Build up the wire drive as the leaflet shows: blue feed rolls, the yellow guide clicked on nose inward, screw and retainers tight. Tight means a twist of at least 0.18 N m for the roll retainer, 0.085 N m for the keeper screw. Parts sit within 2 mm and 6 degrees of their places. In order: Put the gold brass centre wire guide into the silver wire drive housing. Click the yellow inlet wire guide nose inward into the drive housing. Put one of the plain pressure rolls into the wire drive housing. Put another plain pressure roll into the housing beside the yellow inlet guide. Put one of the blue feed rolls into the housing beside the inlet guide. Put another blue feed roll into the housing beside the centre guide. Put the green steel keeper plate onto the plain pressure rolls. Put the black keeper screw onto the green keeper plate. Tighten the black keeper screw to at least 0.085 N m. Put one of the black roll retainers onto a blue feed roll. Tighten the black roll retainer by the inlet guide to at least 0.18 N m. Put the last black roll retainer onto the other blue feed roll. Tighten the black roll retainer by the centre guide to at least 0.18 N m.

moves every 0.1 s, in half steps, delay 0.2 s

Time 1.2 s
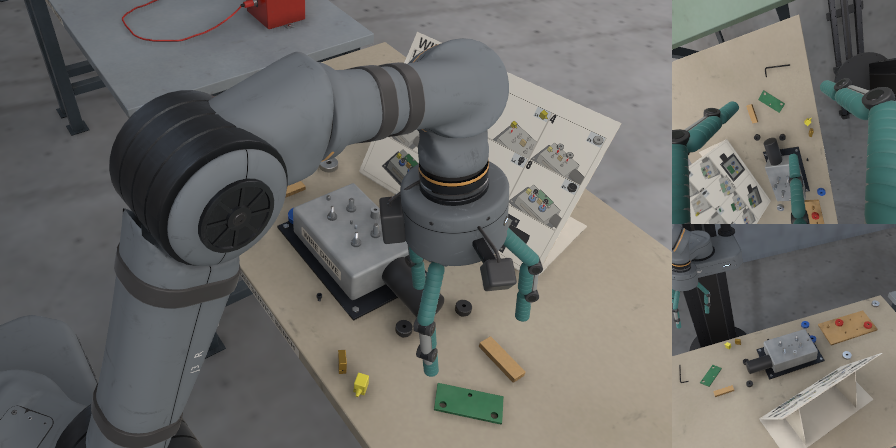C545 R533650359515599494450502413128e475571328

hold
B500505500
B500516500
B500531500
B500544500
B500553499
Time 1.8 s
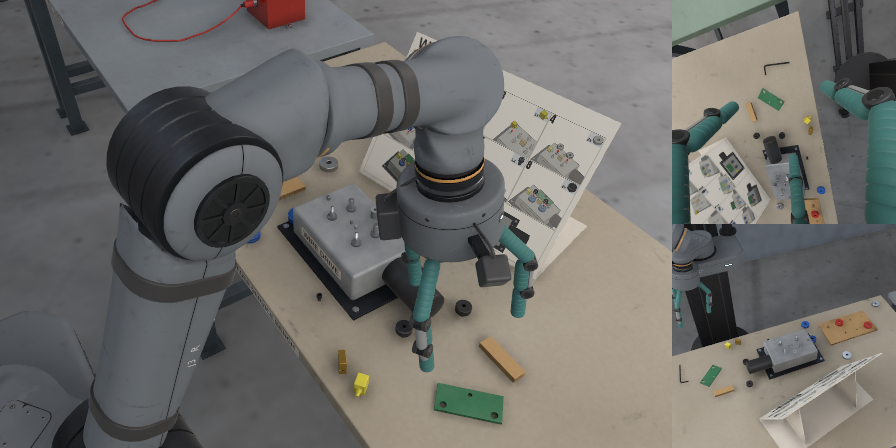C545 R530650364515599494450503413128e472571333

B499557499
B499554500
B500546500
B500534500
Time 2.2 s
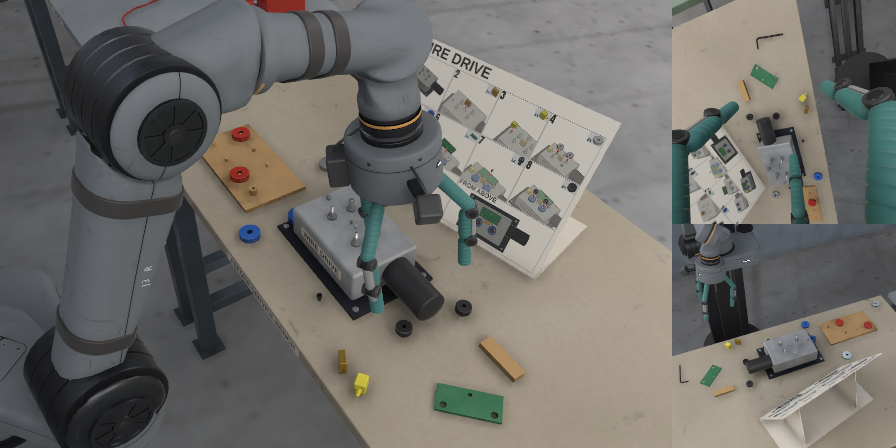C545 R516650385515599494450502413128e459571353

B500519500
hold
hold
hold
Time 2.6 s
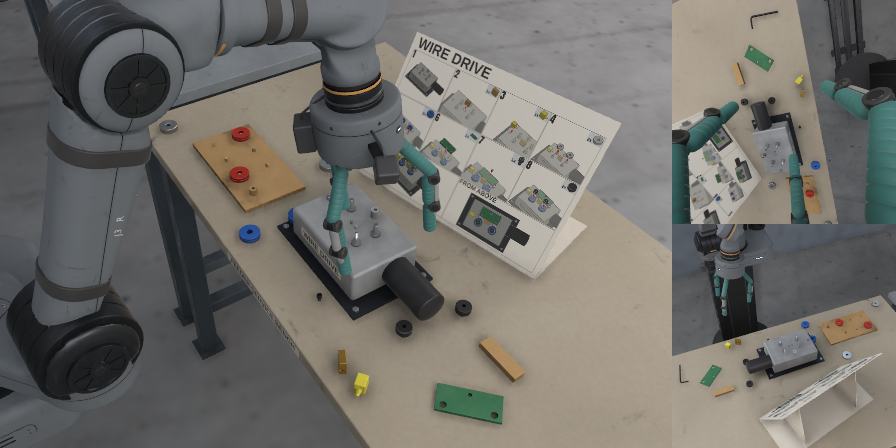C545 R511650394516599493450502413128e454571362

hold
hold
hold
hold
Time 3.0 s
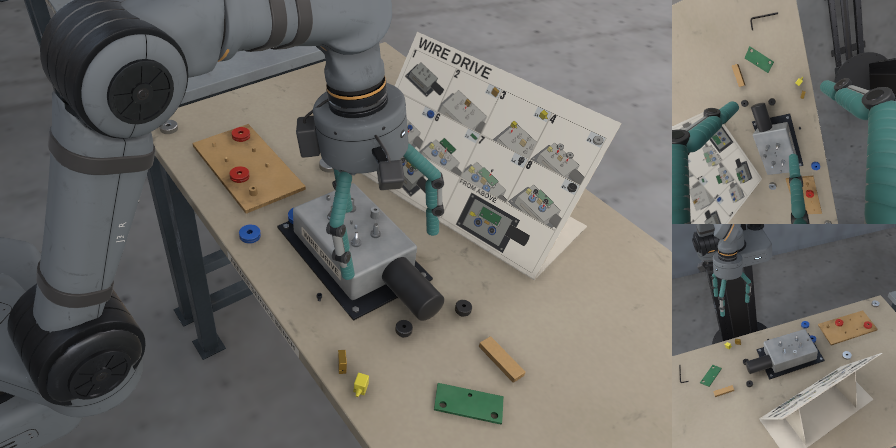C545 R512650393515599494450502413128e454571361

R498510496506514500460
R496522492514530502460
R496524490516534502460
R496524488516534502460
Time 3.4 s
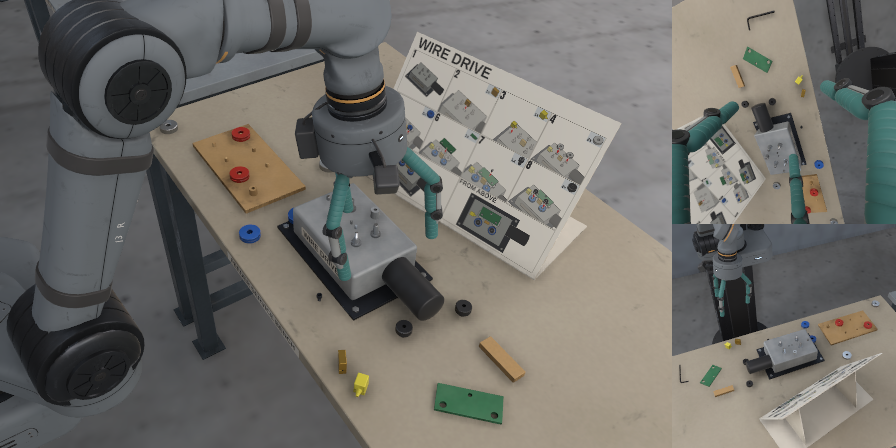C545 R511652392514599497441506420124e454571360

R496524490516534502460
R496524492516534504460
R494524492514534506460
R496526490514534506460
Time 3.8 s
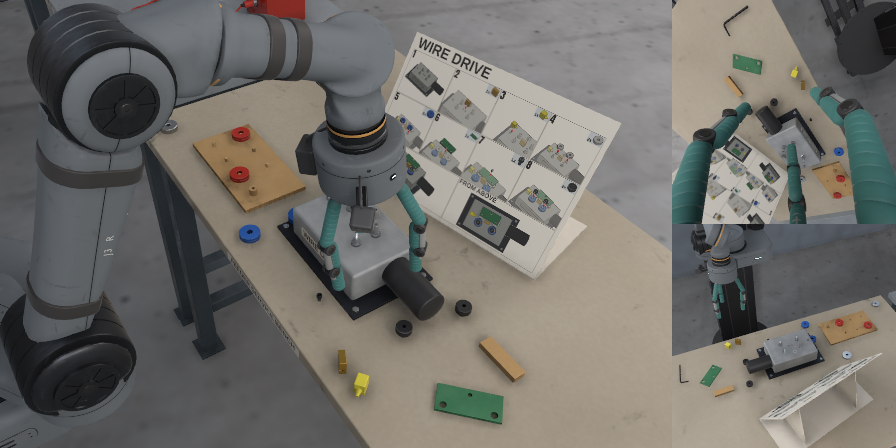C545 R511657390513599504424512436095e453571356

R496524490516534506460
R496524490516534506460
R496524490514534506500
R496524492514532508500
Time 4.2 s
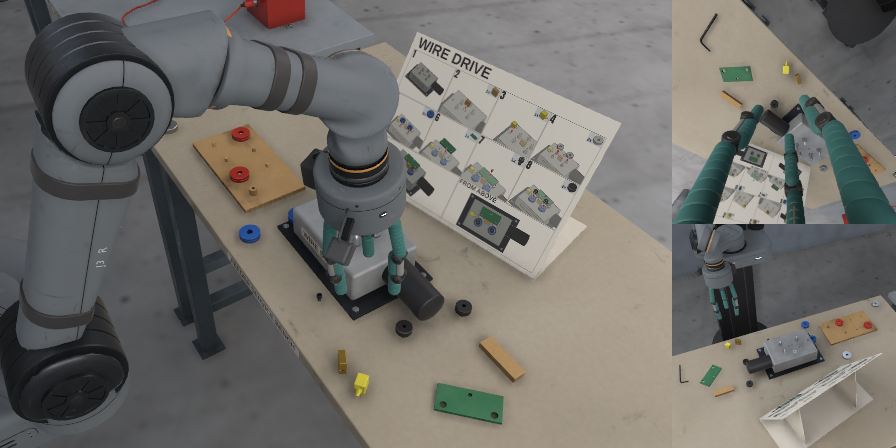C545 R510663388510599512410514460059e453571353

R496524492514532508500
R496524490514534510500
R494524490514534510500
R494524492512532510500
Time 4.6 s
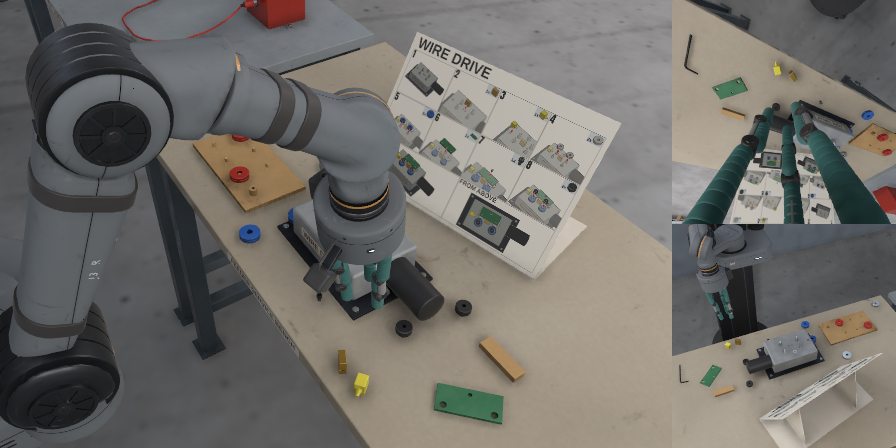C545 R509669386508597521401511489032e454571348

R496524492512532512500
R496522492514534512500
R496524490514534512500
R496524490512532512500
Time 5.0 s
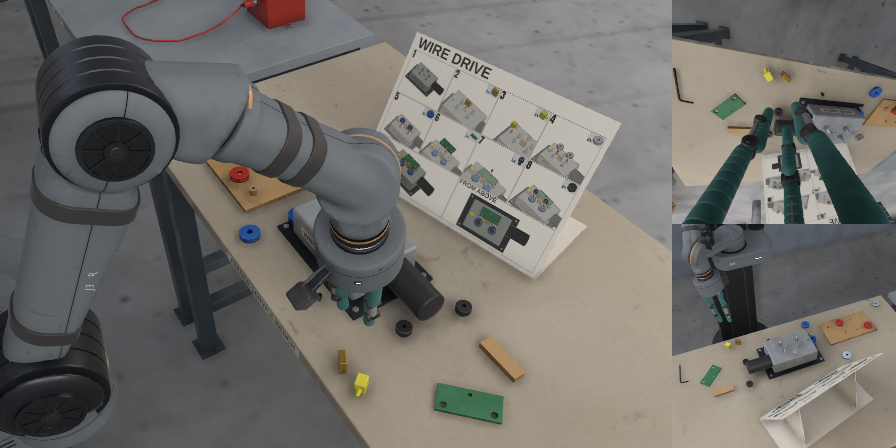C545 R508674384506596529401502515032e456572346

R496524490512532514500
R496524490512532516500
R496524490512532516500
R496524490512532516500
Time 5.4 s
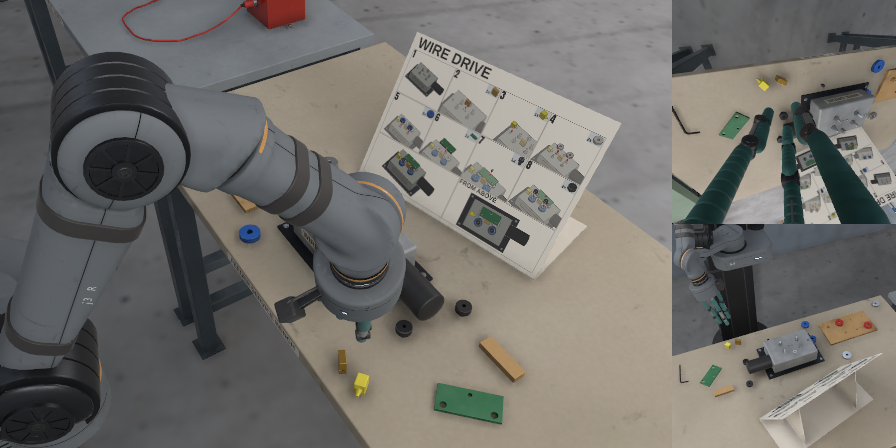C545 R507679382504593536408489538032e459574343

R496522492512530516500
R496524492512530516500
R496524490510532518500
R496524490510532518500
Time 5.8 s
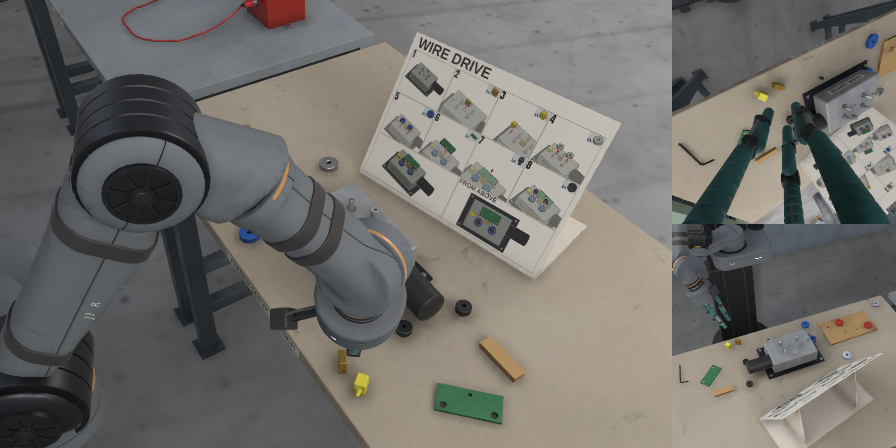C545 R506685380502590544422474557032e464577340

R496524492512530518500
R494524492512528520500
R496522490510530522500
R498522490510530520500
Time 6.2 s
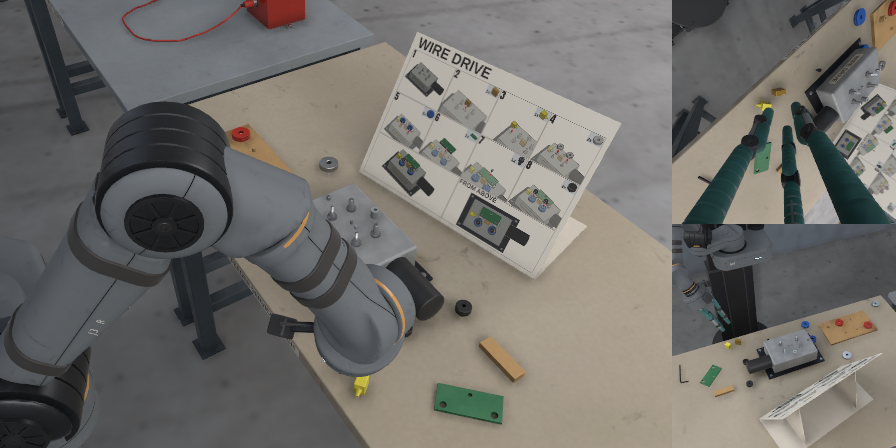C545 R505690379500586550440460569032e467580337

R496524492510528520500
R496526494510528522500
R498524496510528524500
R498526494508528524500
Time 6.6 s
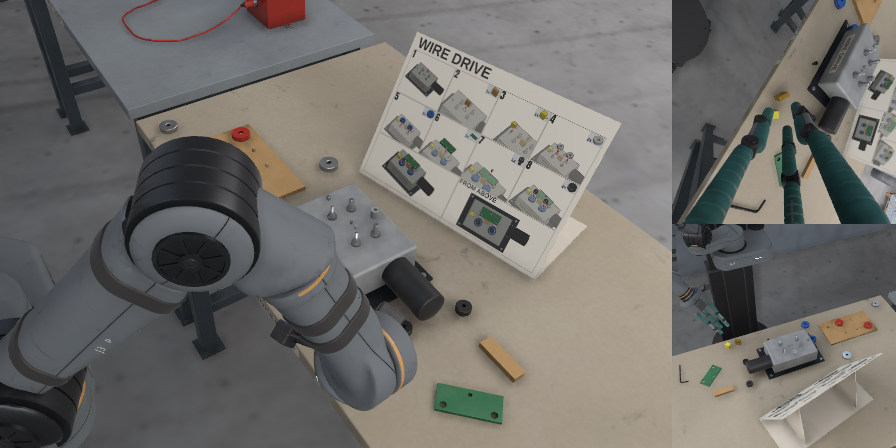C545 R505695376498582558467445577032e474586332

R498524496508526522500
R498524498508524520500
R500516500504514512500
R500508500
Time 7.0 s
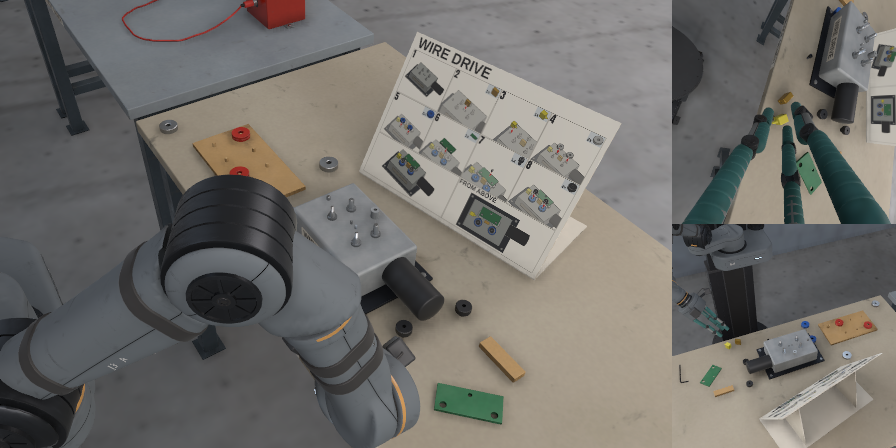C545 R504701376496577564493436577032e480592329

R500502500500500500500
hold
hold
hold
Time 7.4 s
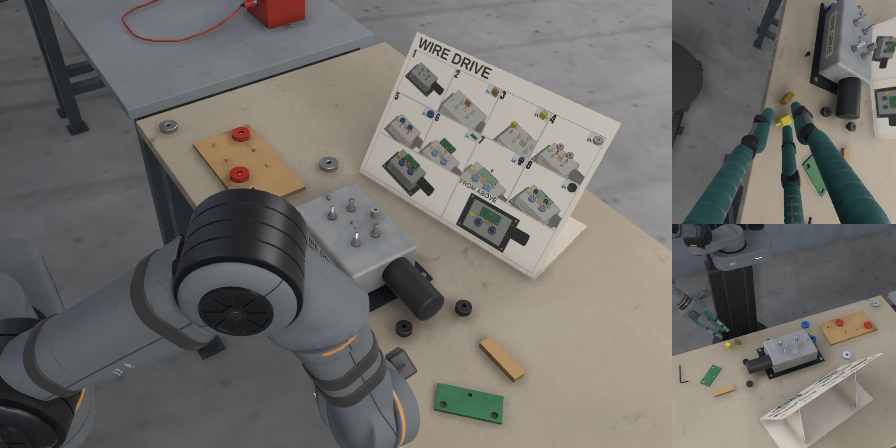C545 R504702376496577564495436576032e480593329

R498512524500502500500e500508514
R497522546
R497526556500502500500
R499528554
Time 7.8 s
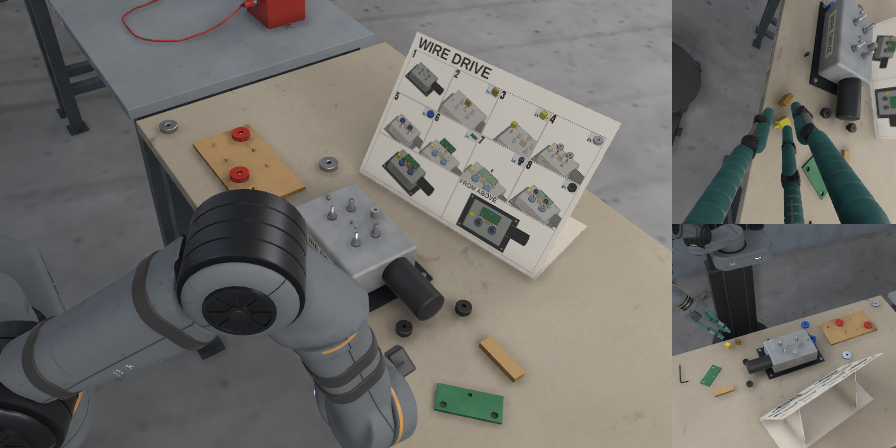C545 R504704380496576564496436576032e481595332

R499532546500502500500
R499532538
R500526526
R500518516
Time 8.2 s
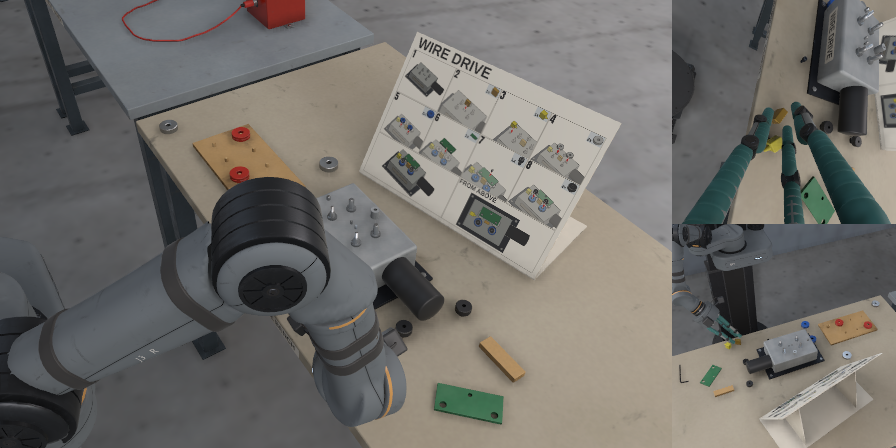C545 R503711391496576564497435576032e485600340

R500510506
R500502502
hold
R500500500500500498475
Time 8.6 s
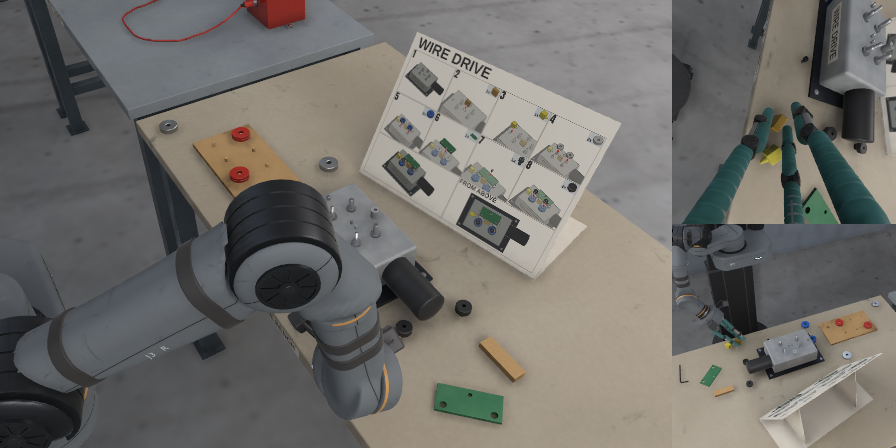C545 R503714393497576564497436576032e486602342

hold
hold
hold
hold
hold
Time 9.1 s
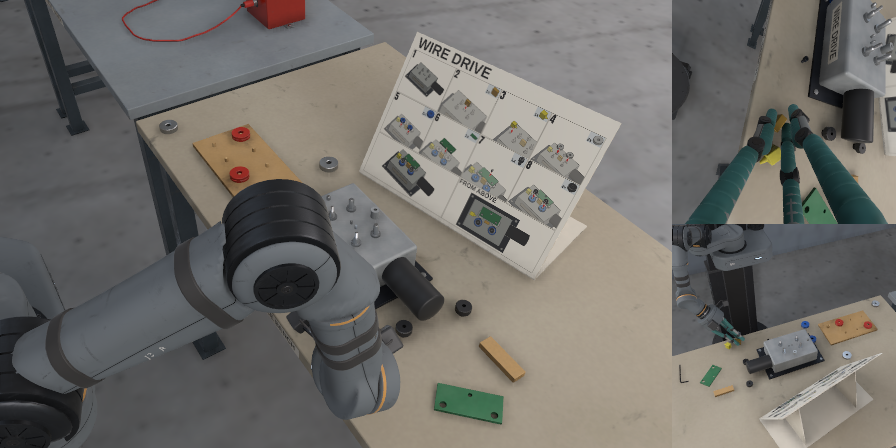C545 R503714393497576564496436576016e486602342

hold
hold
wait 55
R500466502
R500432512498498500500
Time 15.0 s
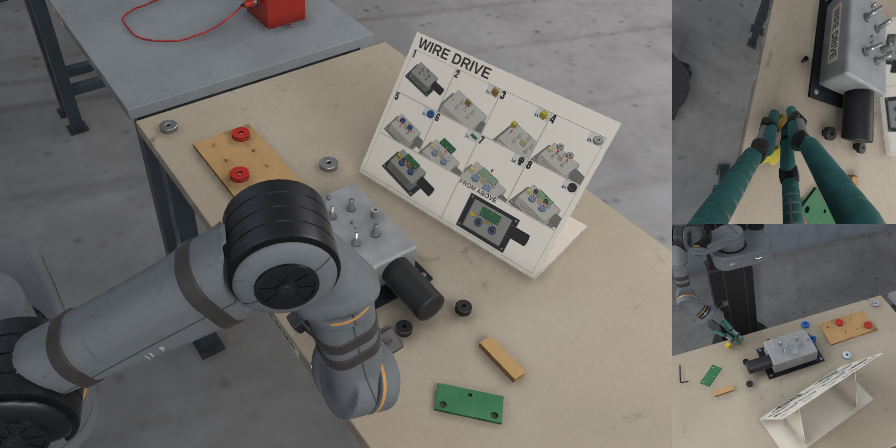C545 R503714393497576564496436576015e486602342

R503428540498488500500
R505440570498480502500
R509450588498478502500
R509454592498478500500
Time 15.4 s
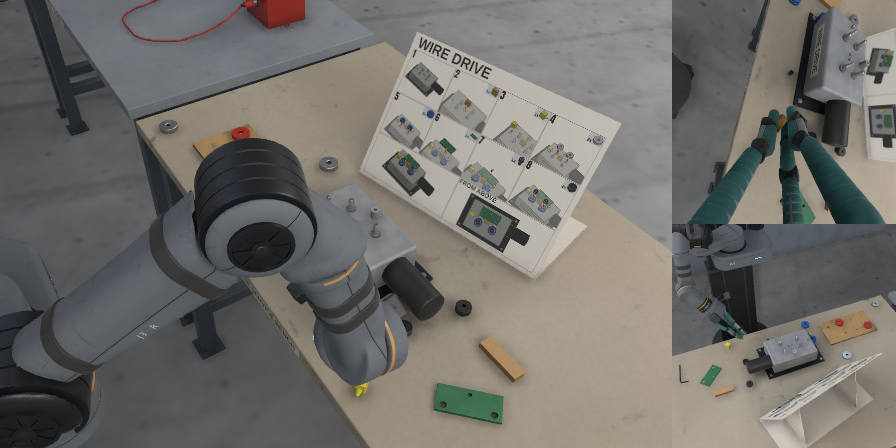C545 R504700401493577563491437577015e481591348

R509454592500476498500
R509458592500478498500
R509464594500478500500
R509468596502478500500
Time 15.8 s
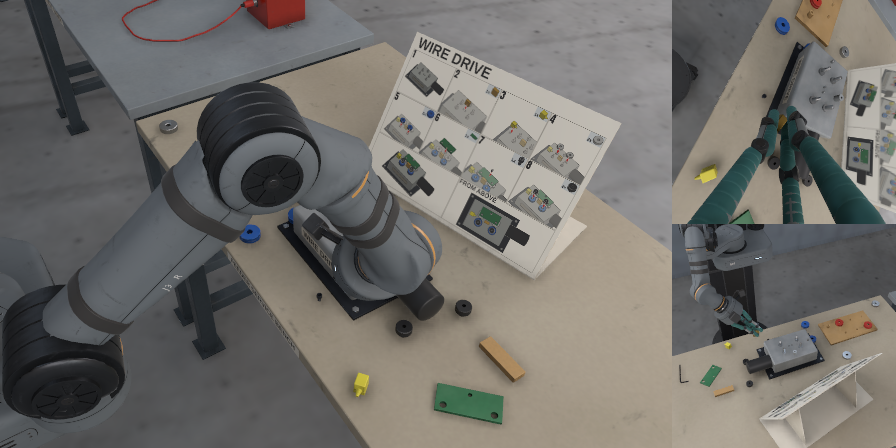C545 R505690421482578559477438575015e481589362

R509472598502480500500
R509480596502480500500
R509498586504482500500
R507516572504484500500
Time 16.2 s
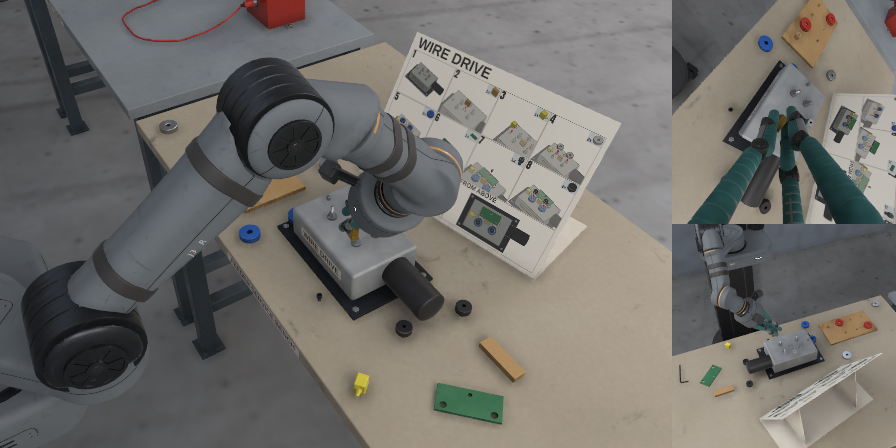C545 R507684442471578556466437570015e485594378

R505526548504488500500
R504528526504492500500
R502520512
hold
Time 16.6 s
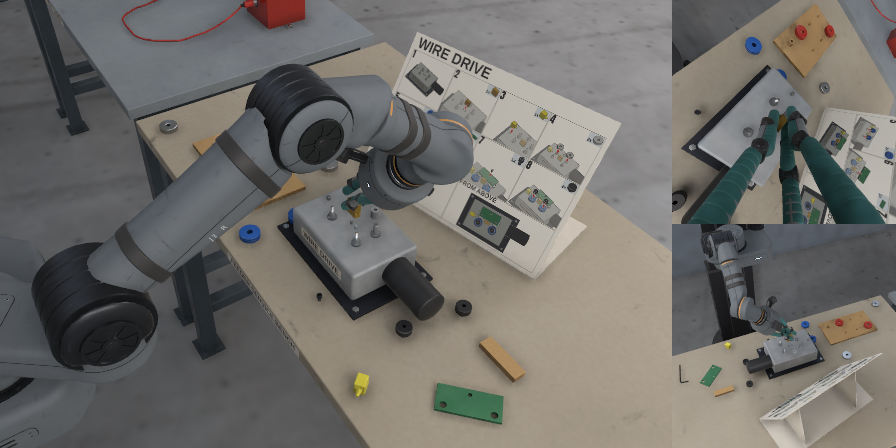C545 R508689454465577554459436565015e490603387

R500502500
hold
hold
hold
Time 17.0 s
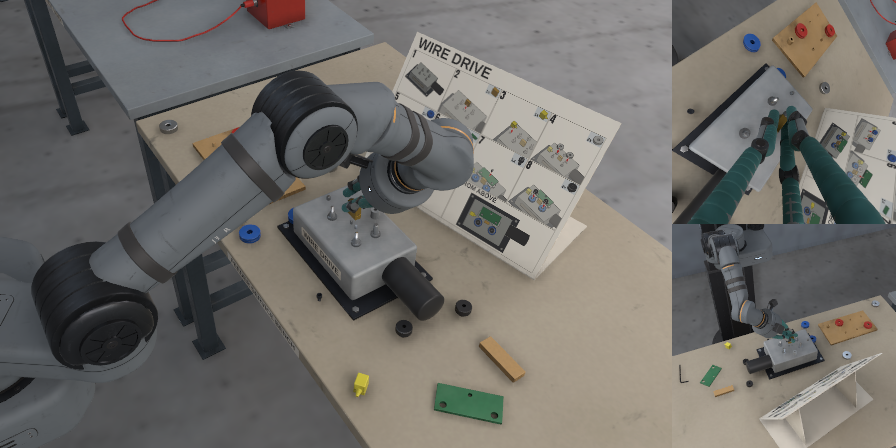C545 R508690454465576554459435564015e490604388

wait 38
R500510498502496496500
R498520498504494494500
R500518498
R500508498502500500500
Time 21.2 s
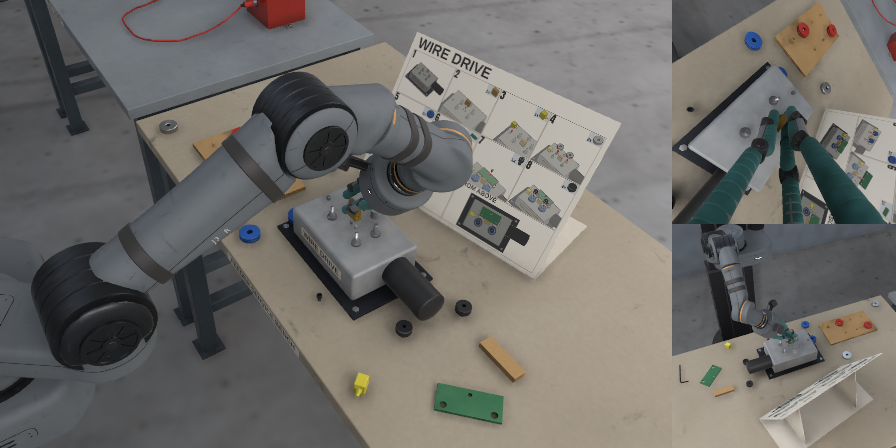C545 R508692454466576555456435563015e490605388

hold
hold
hold
hold
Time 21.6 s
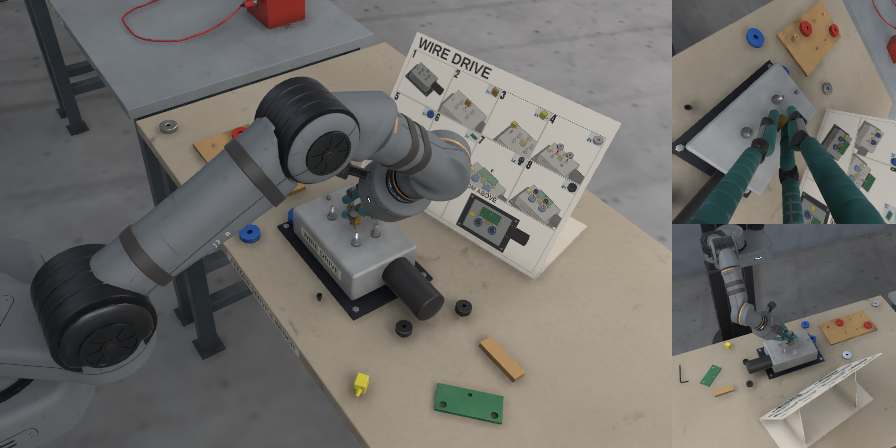C545 R508693454466576555456435562015e491605387

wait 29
R500502502
R500504502
R502506502
R502508500
R500512500
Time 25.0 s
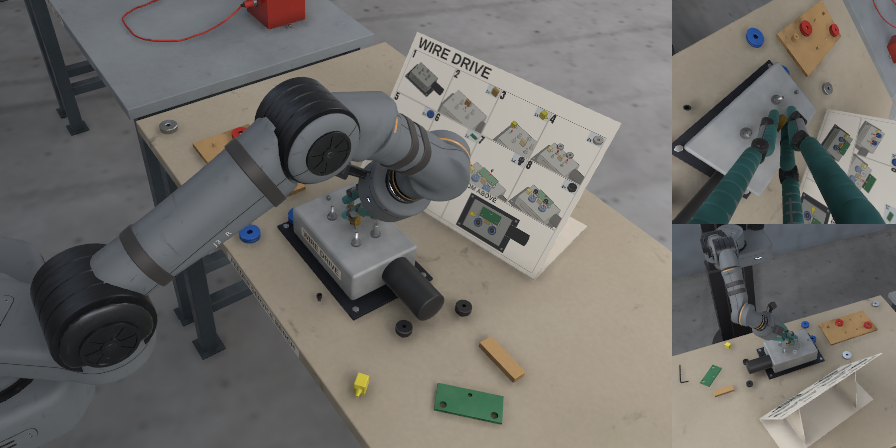C545 R508694454466576555456435562015e491606388

R500514500
R500514502
hold
R500502500
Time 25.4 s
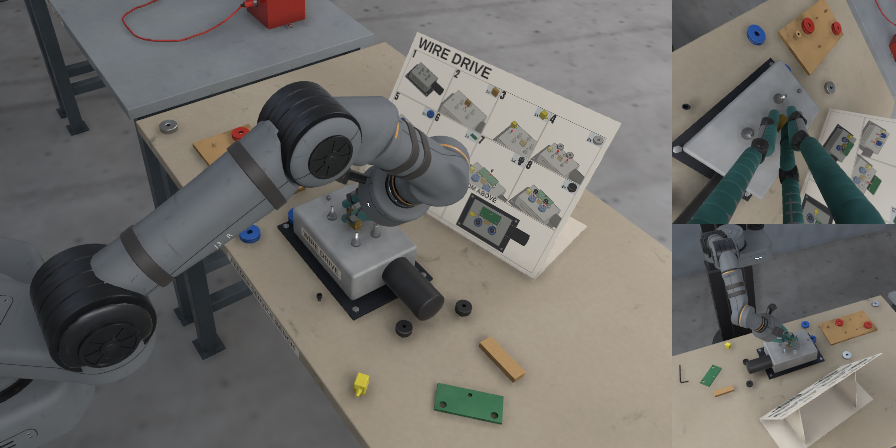C545 R508696454465576555456435562015e491607388

hold
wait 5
R500502500500498500514
R500502500500498500510
hold
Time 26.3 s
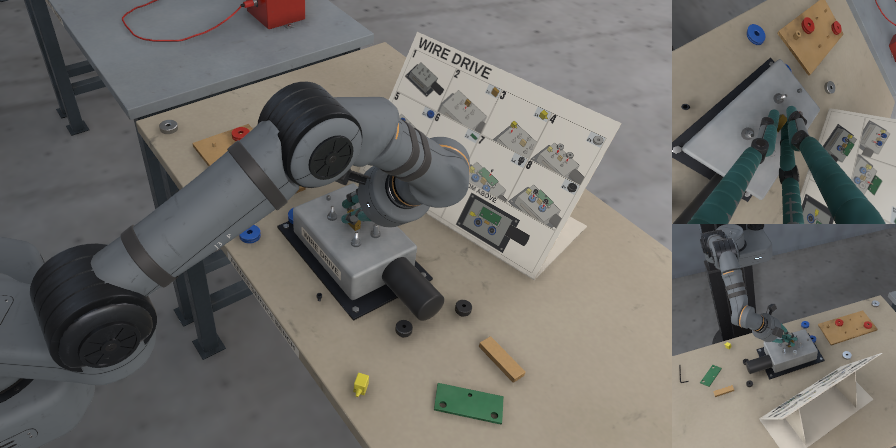C545 R508696454466576555456435562015e491607388

hold
hold
hold
R500468496500504500514
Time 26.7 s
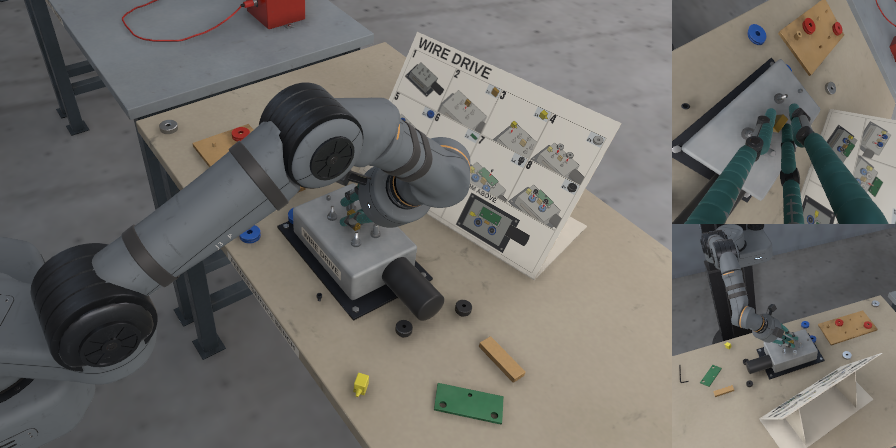C545 R508697454465576555456435562025e492608388

R500438484500508498500
R497446450500518498500
R495476418500526498500
R495498402500530498500
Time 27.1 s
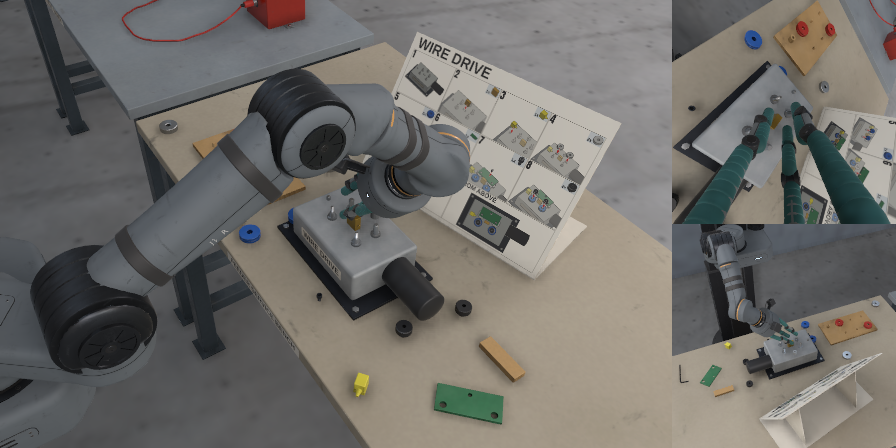C545 R507688449470576557459435565038e487598382

R495510400502530500500
R493516402504530500500e475480416
R493516402504528500500
R495514400506528502500
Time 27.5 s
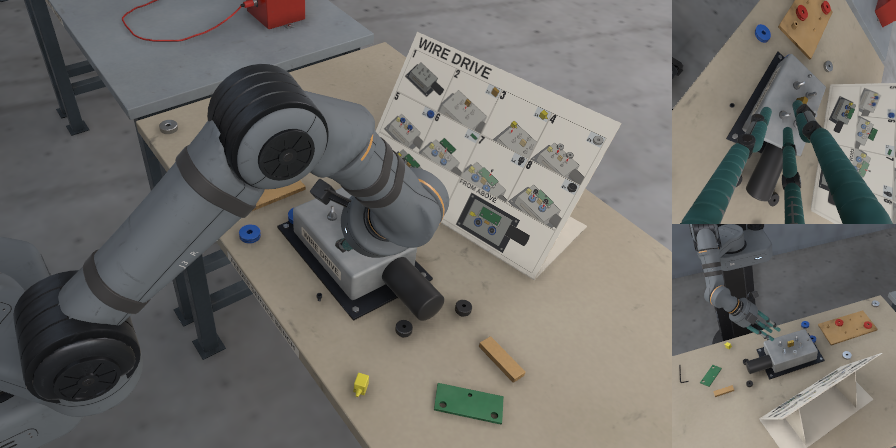C545 R507689428486575564475435571039e481590364

R495516402508528502500
R495516402508528502500
R493516402508528502500
R493516402510528502500
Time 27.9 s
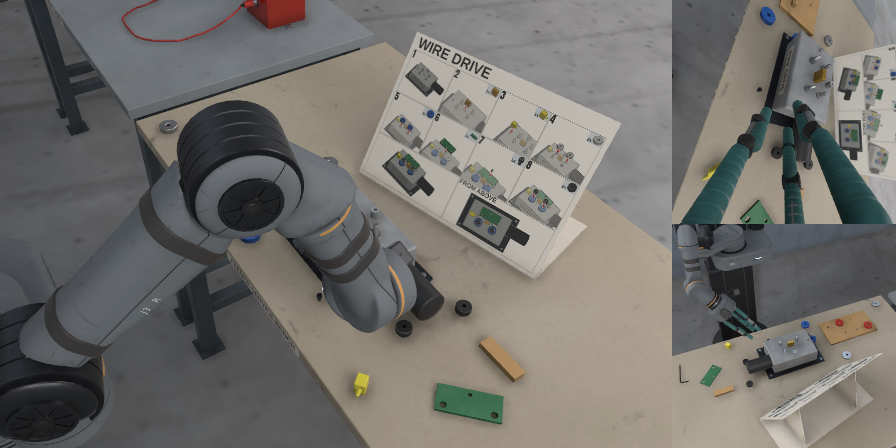C545 R506692406501572570491431571039e477589346

R495516402512528502500
R495514402514528504500
R495514406514526504500
R495518418514522502500
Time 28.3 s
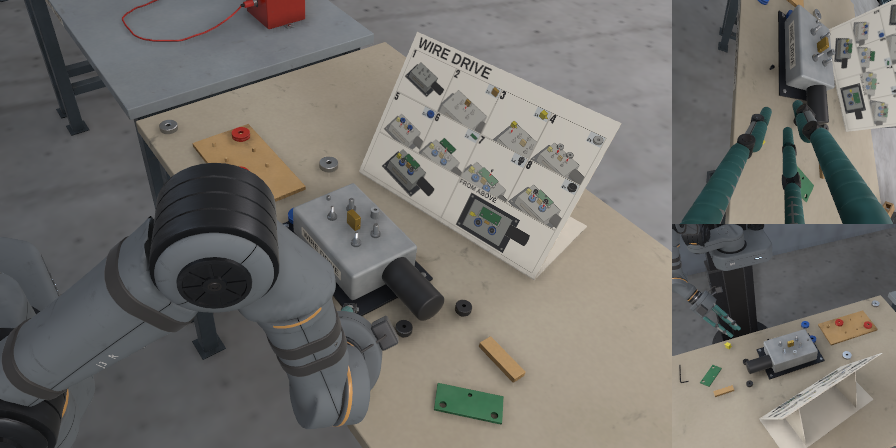C545 R506695387514566574505425566039e475591333

R497522432512520502500
R499526454510514502500
R500528474506510502500
R500520490
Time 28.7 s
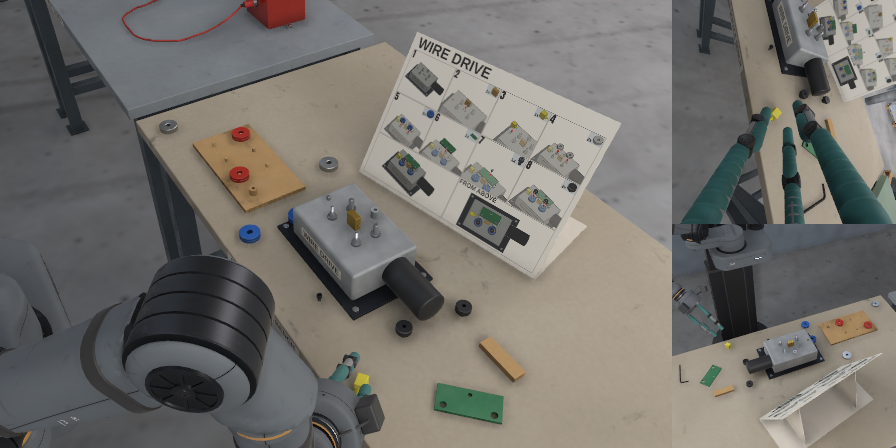C545 R505699370525559577517419556039e474597316

R500510498
hold
hold
hold
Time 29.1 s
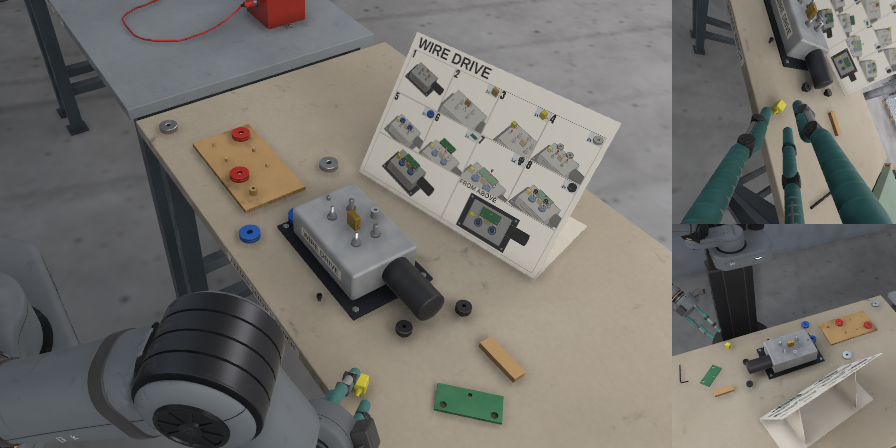C545 R505703368527558577519418554039e475602312

R506516518
R515530536
R521536544
R521534542500502500500
R515530538
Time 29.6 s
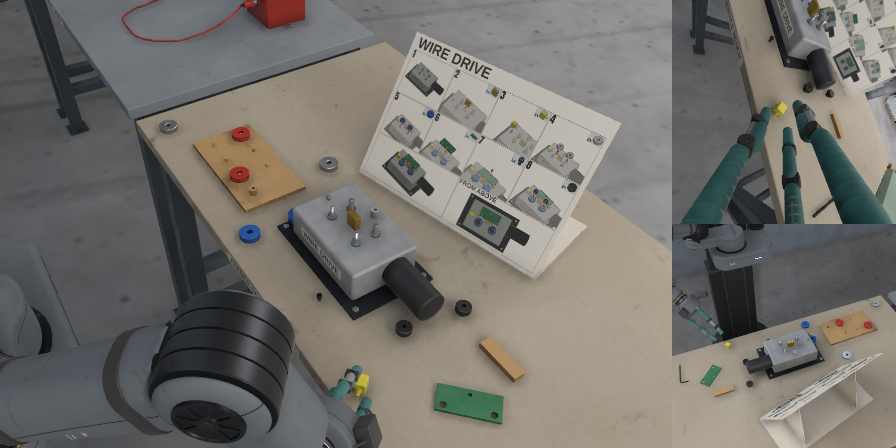C545 R507707373527558577519418554039e480607318

R512526534e510526532
R510520526e506518526
R506512516
R502506508
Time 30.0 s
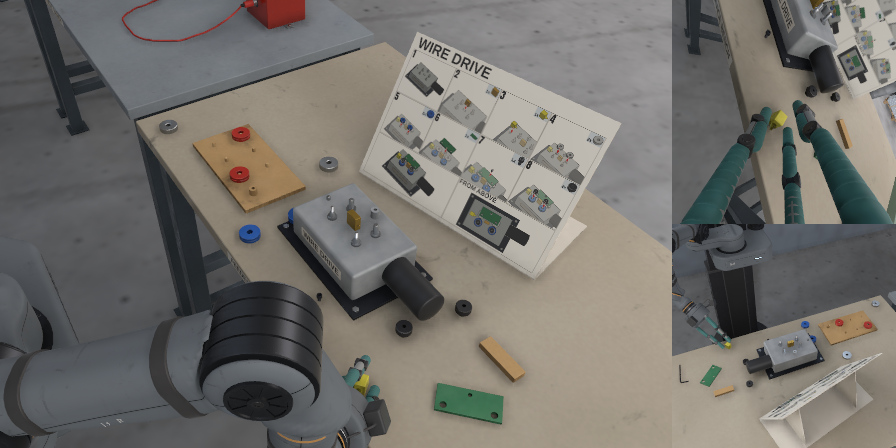C545 R510714381527557577519418554039e484613324

hold
R500500500
R500500500500500500473
hold
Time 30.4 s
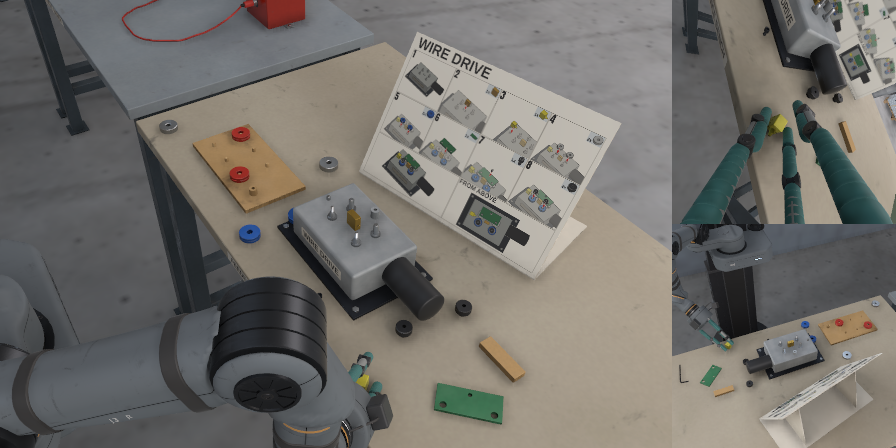C545 R511715383528557577519418554039e484614325

hold
hold
hold
hold
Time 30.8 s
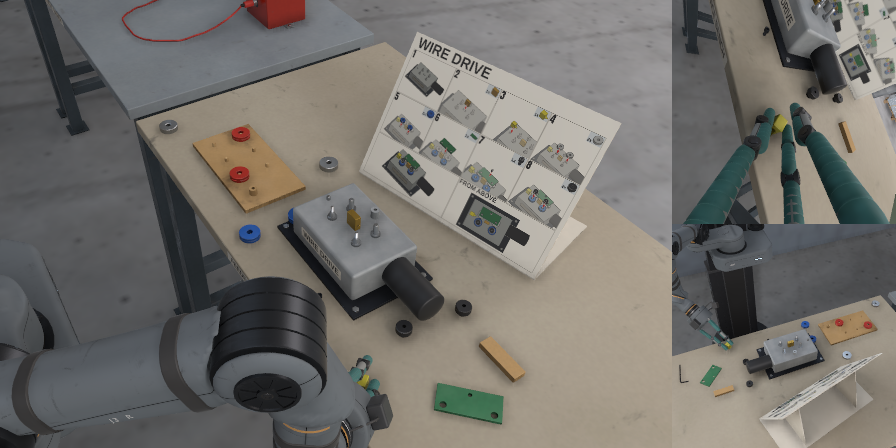C545 R511715383528557577519418554022e484614325

hold
hold
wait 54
R500466504500498500500
R498432514498494500500
